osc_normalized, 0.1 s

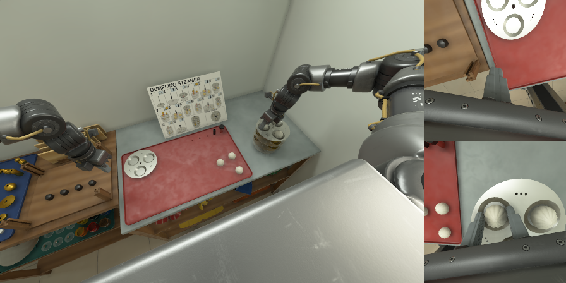R 505 -471 163, 20 6 -98, 26 -97 0, 39. L 521 267 187, 0 0 -100, -50 -87 0, 0. Base. Head -22 54. Camera 118 -27 745, 54 -22 -81, -37 -93 0

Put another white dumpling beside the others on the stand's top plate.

[0.002, -0.001, -0.002, 0.000, 0.000, 0.000, 0.01, 0.000, 0.000, 0.000, 0.000, 0.000, 0.000, 0.99, 0.000, 0.000, 0.000, 0.000, 0.000]
